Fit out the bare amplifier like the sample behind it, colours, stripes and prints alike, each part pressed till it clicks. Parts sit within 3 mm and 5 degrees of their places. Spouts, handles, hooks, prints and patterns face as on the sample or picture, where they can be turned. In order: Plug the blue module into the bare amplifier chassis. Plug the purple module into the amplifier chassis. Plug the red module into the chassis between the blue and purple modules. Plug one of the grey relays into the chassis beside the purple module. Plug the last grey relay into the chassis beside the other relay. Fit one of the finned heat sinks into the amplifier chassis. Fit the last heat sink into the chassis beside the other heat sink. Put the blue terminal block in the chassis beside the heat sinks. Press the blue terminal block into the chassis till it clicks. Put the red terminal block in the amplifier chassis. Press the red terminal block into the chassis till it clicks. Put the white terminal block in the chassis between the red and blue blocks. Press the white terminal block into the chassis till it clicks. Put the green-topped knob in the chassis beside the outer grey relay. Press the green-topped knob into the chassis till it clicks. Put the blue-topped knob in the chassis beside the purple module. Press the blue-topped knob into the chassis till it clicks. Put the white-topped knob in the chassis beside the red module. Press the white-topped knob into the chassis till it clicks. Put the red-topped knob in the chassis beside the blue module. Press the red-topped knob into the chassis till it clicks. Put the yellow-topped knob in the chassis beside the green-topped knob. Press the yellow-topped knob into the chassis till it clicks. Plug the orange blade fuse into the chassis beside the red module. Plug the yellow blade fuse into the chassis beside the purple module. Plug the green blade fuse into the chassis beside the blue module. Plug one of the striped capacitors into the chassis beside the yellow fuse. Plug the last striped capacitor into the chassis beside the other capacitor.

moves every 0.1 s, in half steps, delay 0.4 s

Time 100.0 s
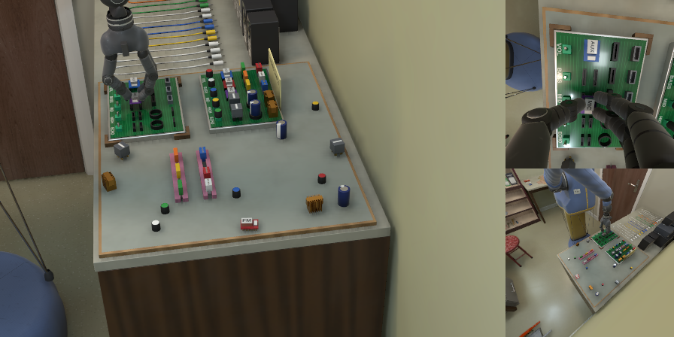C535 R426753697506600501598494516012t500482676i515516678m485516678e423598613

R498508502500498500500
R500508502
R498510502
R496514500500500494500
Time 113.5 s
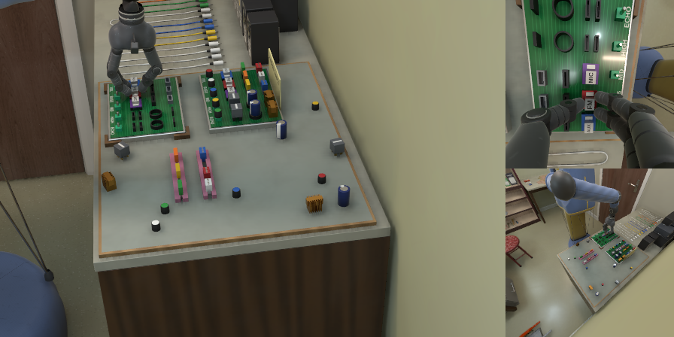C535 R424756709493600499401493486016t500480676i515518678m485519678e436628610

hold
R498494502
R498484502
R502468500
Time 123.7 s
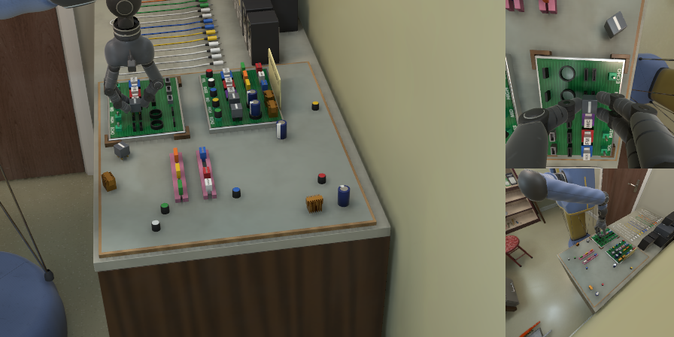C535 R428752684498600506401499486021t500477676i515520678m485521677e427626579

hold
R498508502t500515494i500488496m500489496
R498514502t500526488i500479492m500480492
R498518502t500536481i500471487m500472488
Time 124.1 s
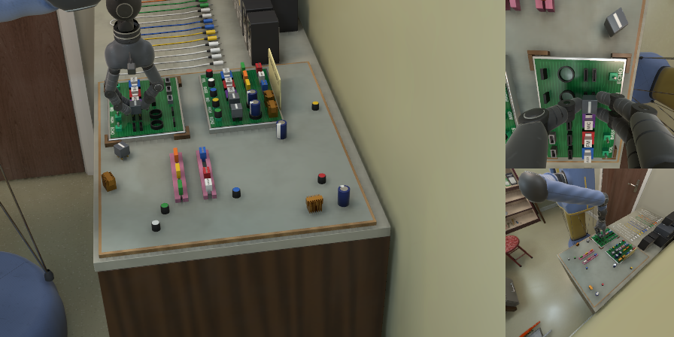C535 R428753684498600506401499487021t500477676i515520678m485521677e428627579

R498524502t500536481i500470487m500471488
R498526502e506516504
R498524502
hold
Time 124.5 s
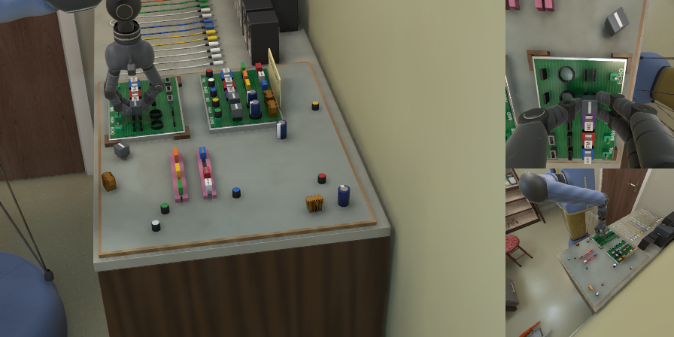C535 R428754684498600506401499487019t500479675i515520677m485521677e428627579

hold
R496512502
R496502502
R496498502
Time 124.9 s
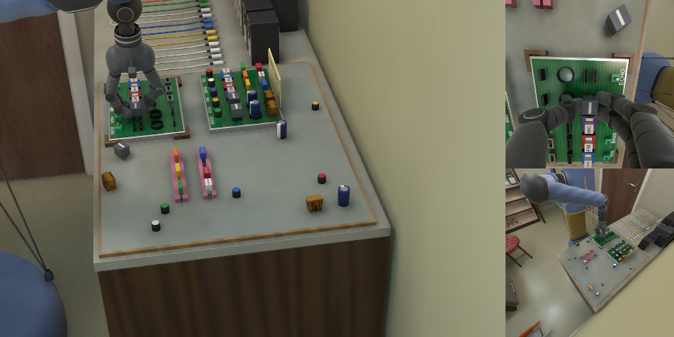C535 R428756684498600506401499487019t500479675i515520677m485521677e428628580

R496498502
hold
hold
R498498502t500519492i500484494m500485494
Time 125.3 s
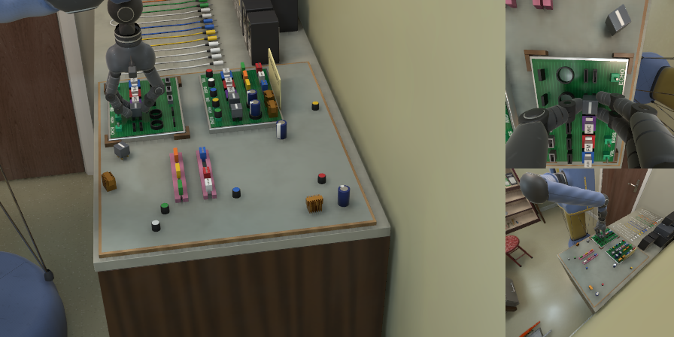C535 R428756684498600505401498487019t500479675i515520677m485521677e428628580

Rt500501500i500499500m500499500
Rt500499500i500501500m500501500
R498498502t500498500i500502500m500502500
Rt500497500i500503500m500503500
Rt500495500i500506500m500505500
Rt500494500i500506500
Rt500497500
Rm500502500
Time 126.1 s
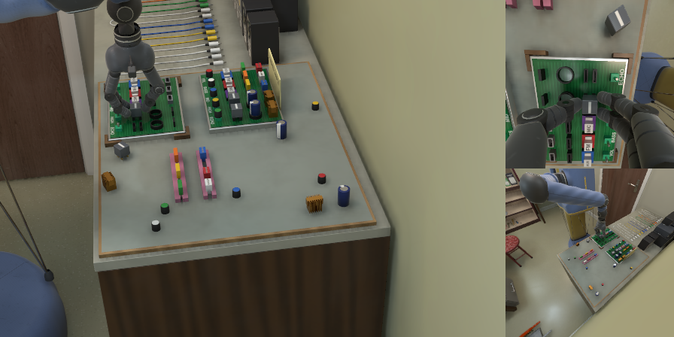C535 R428755684498600506401499487024t500476676i515522678m485523678e428628580

Rt500500501
R498492502
R498484502
R498476498500498500500
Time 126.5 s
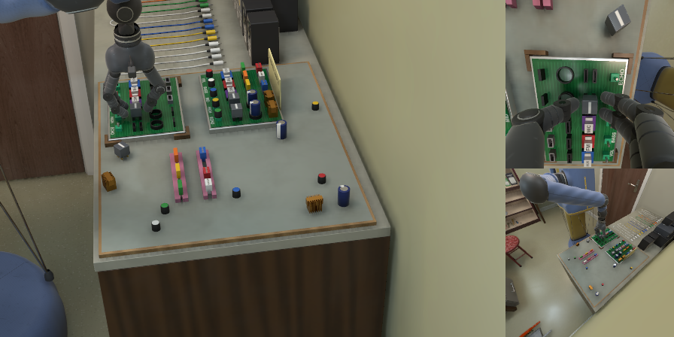C535 R428755684498600506401499487035t500471676i515528678m485528678e428628580

R496470492498494500500t500499500
R494474470498484498500
R491486441498468498500e473484451
R486496417496454498500e465486434
R485500401496446498500e456490422
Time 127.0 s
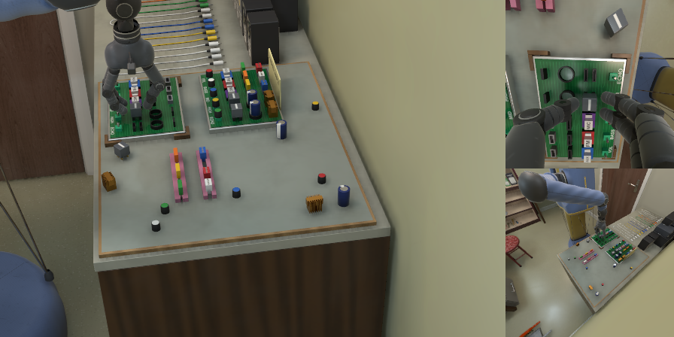C535 R428752683498600506401499487035t500471677i515528678m485528678e427626579

R485502401496444498500
R487504411496450498500
R489508433496462498500
R492508464496478498500
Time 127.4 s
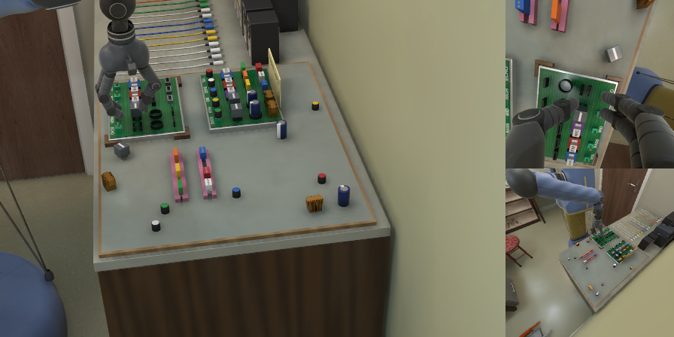C535 R426749671499600504407500464036t500470677i515528678m485528678e421622569

R495504486498490500500
R498500498
R498498500498500500500
hold
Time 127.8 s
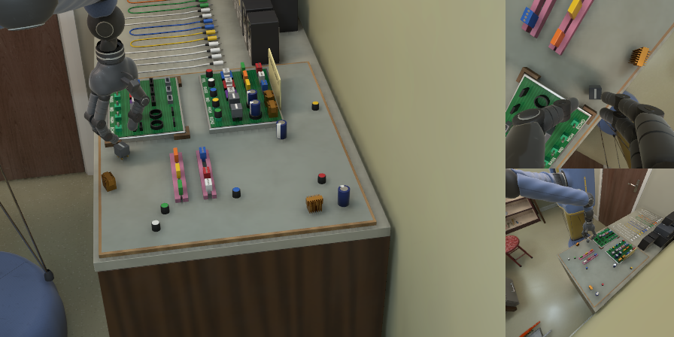C535 R424751651500600501426501433036t500470677i515528678m485528678e412622553

hold
R500508502
R500518502500502500500
R500524502500504500500e506516500
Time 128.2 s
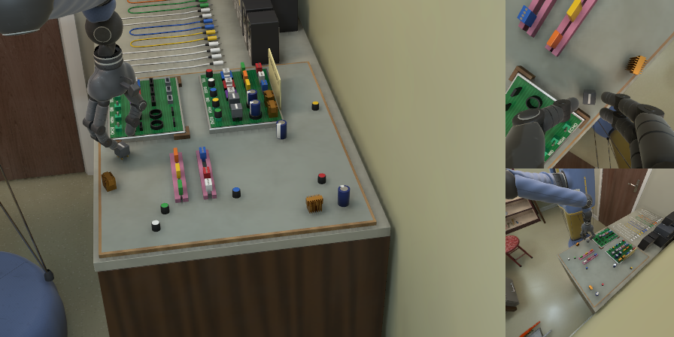C535 R423752649500600500429500430036t500470677i515528678m485528678e411622551

R500526502
R498520502
R498512502
R498504502
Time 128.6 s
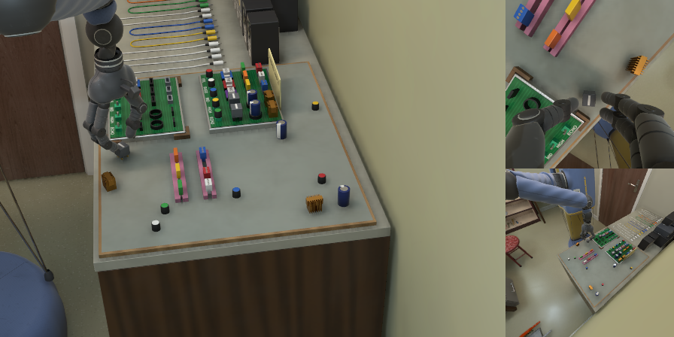C535 R423754649500600500428500430036t500470677i515528678m485528678e412624551

hold
R498498504
hold
R498498502
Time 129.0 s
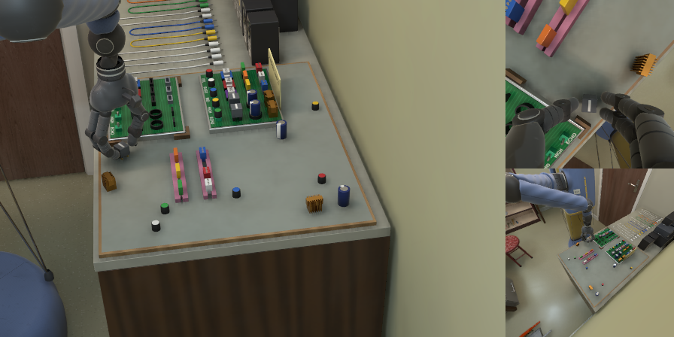C535 R424759649500600500428500431036t500470677i515528678m485528678e414627552

hold
Rt500505500i500496500m500496500
hold
Rt500505500i500496500
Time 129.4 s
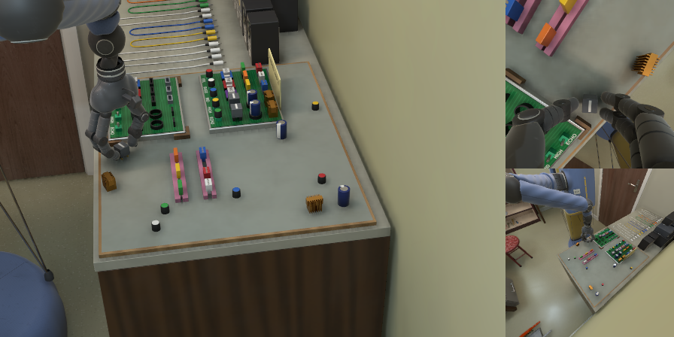C535 R424759649500600500428500431036t500470677i515528678m485528678e414627553

Rt500505500i500496500m500496500
Rt500505500i500496500m500496500
Rt500505500i500496500m500496500
Rt500501500i500501500m500501500
Rt500505498i500497499m500497499
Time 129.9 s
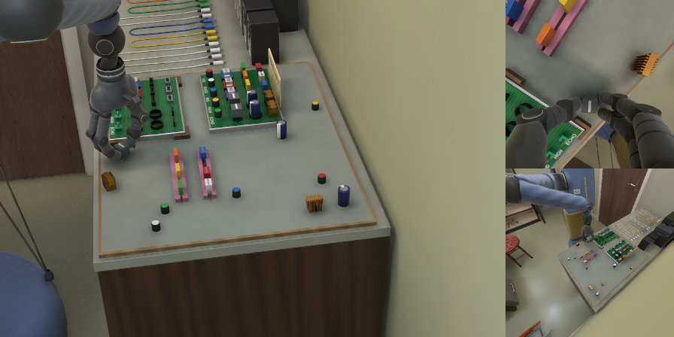C535 R423759649500600500428500431027t500475677i515525678m485525678e414627552

Rt500509496i500494498m500494498
Rt500511495i500491497m500491497
R498492502t500510496i500491497
R498482504500502500500i500490497m500491497
R501470516500512500500t500510497
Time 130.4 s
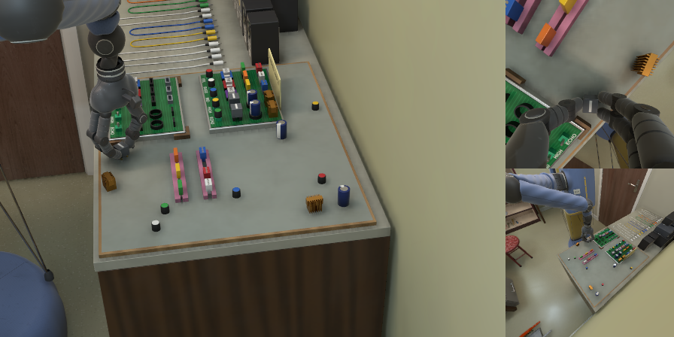C535 R423759649500600500428500431023t500478677i515523678m485523678e414627552

R508458536498526500500
R515460561498544500500e523476553
R522476585498560502500e538488574
R522492585498562502500e542504574
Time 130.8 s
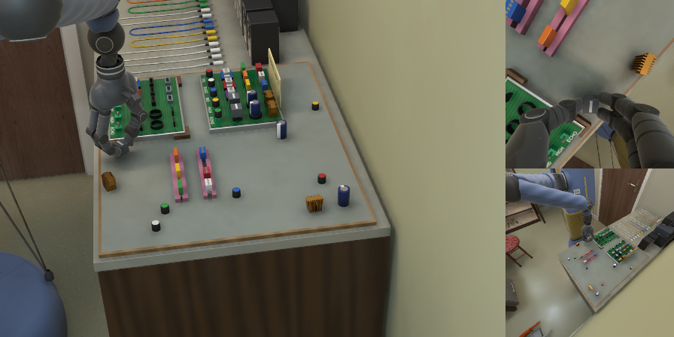C535 R423757650500600500426500432021t500479676i515522678m485523677e414626552

R518500569500552502500e531510556
R510502545500534502500e520512531
R503500520500514500500
hold
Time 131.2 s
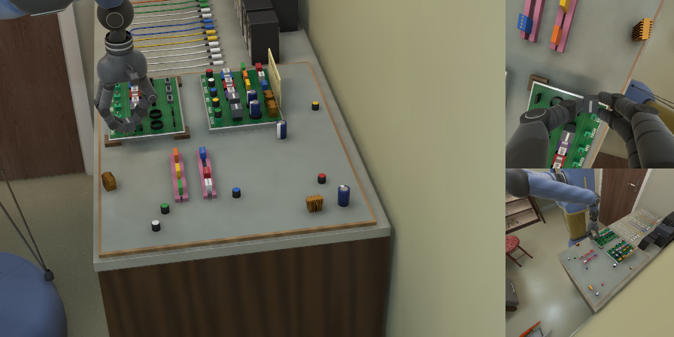C535 R428751664499600499407499463021t500479676i515522678m485522677e419621564

hold
hold
hold
hold
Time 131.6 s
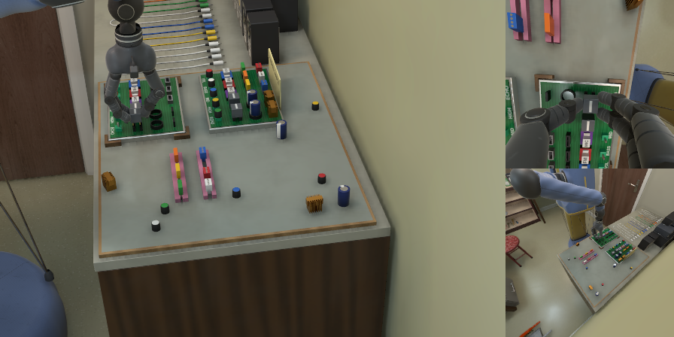C535 R430751672497600499401497484021t500479676i515522678m485522677e424623574

R500500502
hold
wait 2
R498498502500502498500
R498500502
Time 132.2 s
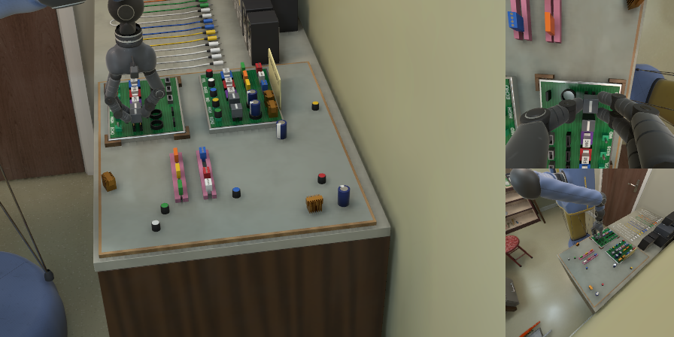C535 R430752672498600500401498483021t500479676i515522678m485522677e424623574

R498504502
R498506502
R498506502
R498504502
R498504502
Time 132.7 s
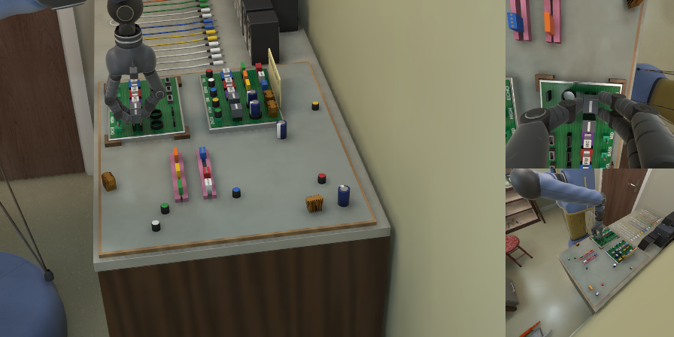C535 R430752672498600500401498484021t500479676i515522678m485522677e424623574

hold
hold
R500508502t500514495i500488496m500488497
R500514502t500525488i500479492m500479492
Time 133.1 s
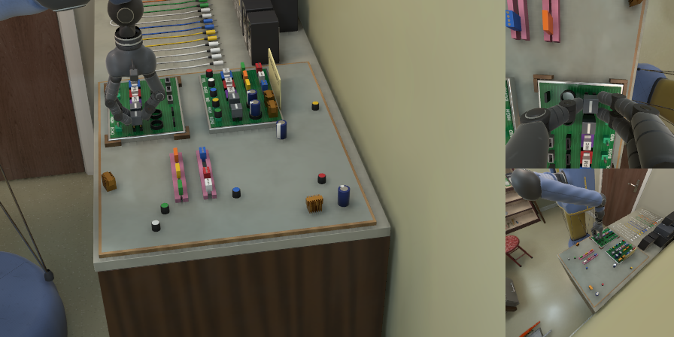C535 R430753672498600500401498484021t500479676i515522678m485522677e425624574

R500518500t500535480i500471487m500471487
R500524500t500536480m500471488
R498526500i500471488
R498528502
R498524502
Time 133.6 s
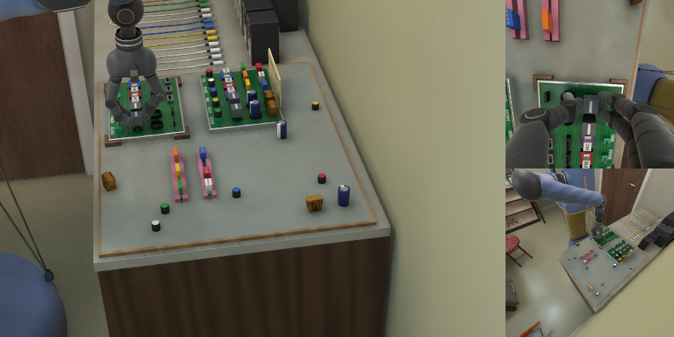C535 R430754672498600500401498484020t500480676i515522677m485522677e425625574

R498522502
R498512500
R498502500
R498498502
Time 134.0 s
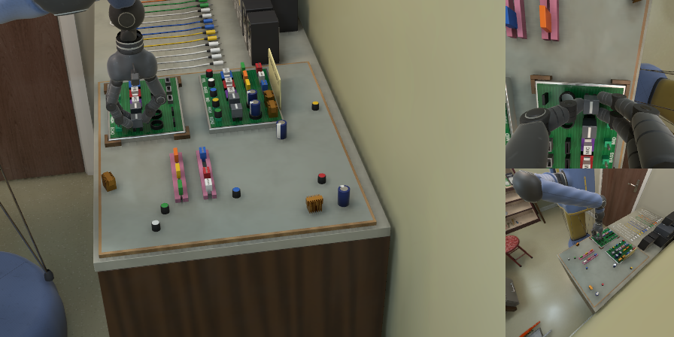C535 R430756672498600500401498484018t500481675i515522677m485522677e426626574

R498498502
hold
R496498502
hold
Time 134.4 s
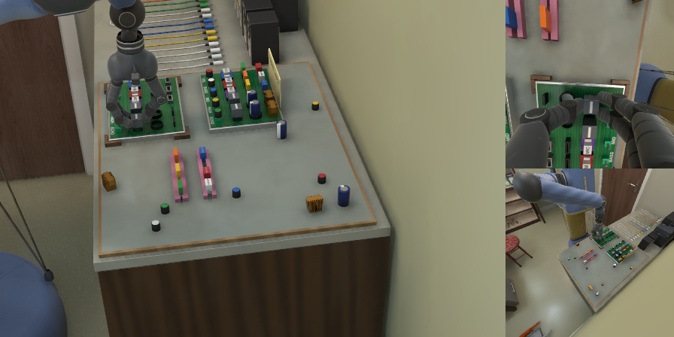C535 R430755672498600500401498484019t500481675i515522677m485522677e425626574

hold
Rt500527487i500478492m500478492
Rt500510497i500492498m500492498
Rt500499500i500501500m500501500
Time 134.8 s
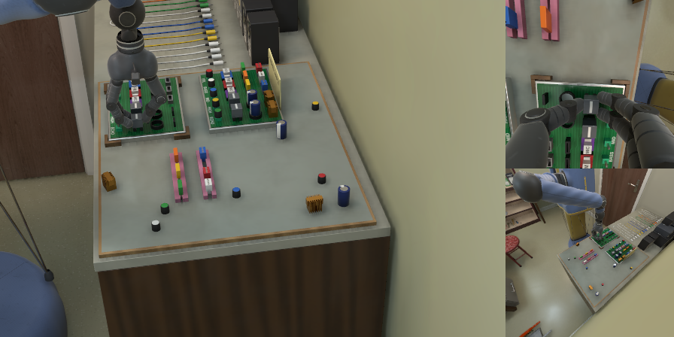C535 R430755672498600500401498484019t500481675i515522677m485522677e425626574

Rt500498500i500502500m500502500
Rt500497500i500503500m500503500
Rt500497500i500503500m500503500
hold
Rt500497500
Rt500496500i500501500
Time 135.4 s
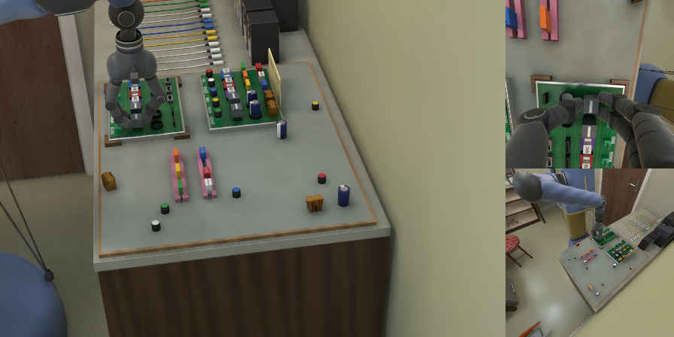C535 R430755672498600500401498484023t500478676i515524677m485524677e425626574

Ri500501500m500501500
R500496502t500497501m500501501
R500488502e496494492
R498478500e493488490
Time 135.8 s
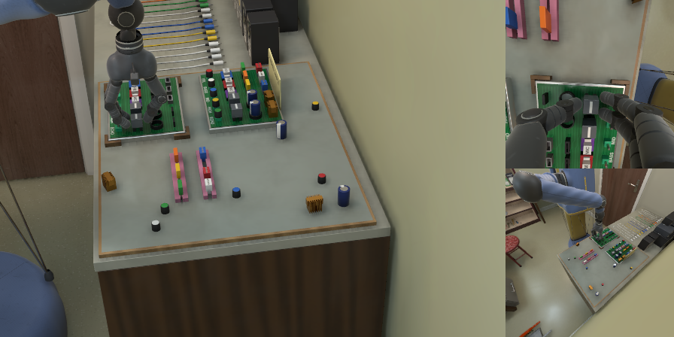C535 R430755672498600500401498484030t500474676i515527678m485527677e425626574

R496472494i500501500e487482483
R493470482500496500500e481484471
R487480451500490500500e471490444
R482492421500484500500e458498418
